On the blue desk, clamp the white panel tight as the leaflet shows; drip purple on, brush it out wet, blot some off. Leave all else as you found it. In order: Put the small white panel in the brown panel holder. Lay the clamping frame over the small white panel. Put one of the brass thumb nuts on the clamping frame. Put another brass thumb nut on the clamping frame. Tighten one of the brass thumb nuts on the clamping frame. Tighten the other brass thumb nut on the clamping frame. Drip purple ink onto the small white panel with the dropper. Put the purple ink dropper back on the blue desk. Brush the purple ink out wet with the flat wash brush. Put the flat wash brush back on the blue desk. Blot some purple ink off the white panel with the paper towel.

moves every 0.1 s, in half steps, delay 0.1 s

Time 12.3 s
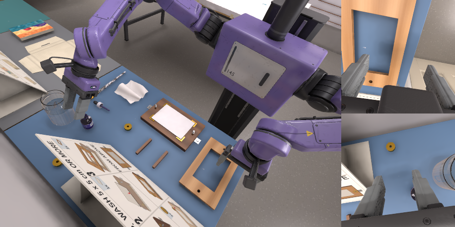C551 R437617334469586459421500561046e487553435 L568634304500600500580500440094e644545297

R442574389
R454578399
R472572423
R484558446
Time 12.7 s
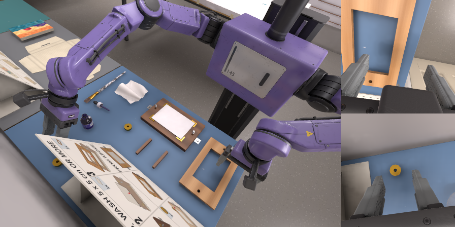C551 R427629316469586459420500560046e487567412 L568634303500600500580500441094e644545297

R496534469
R501516484
hold
R503502496
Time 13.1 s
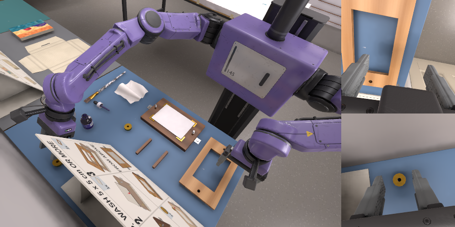C551 R426635312469585458420500560046e489575403 L568634304500600500580500441094e644545297

hold
hold
hold
R500510500 L500510500500500500460
R500522500 L500524500500500500460
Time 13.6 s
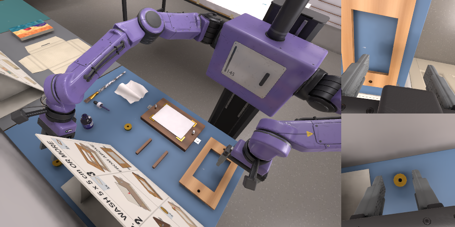C551 R426635311469585458420500560046e489575403 L568634304500600500580500441094e644545297

R500546498 L500546500500500500460
R500562498 L500564500500500500487
R502570498 L500570500e475528481
R502564498 L500564500
